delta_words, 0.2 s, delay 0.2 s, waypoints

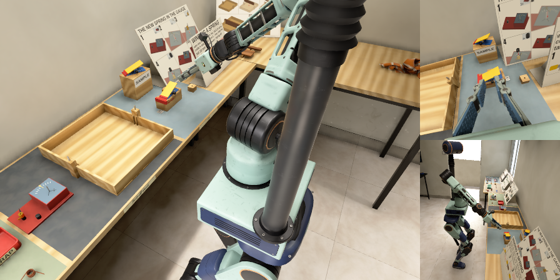R -101 566 1016, -66 65 37, 48 -1 88, 26. Base. Camera 732, 0 67 74, 100 0 0

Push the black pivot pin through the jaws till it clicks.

done
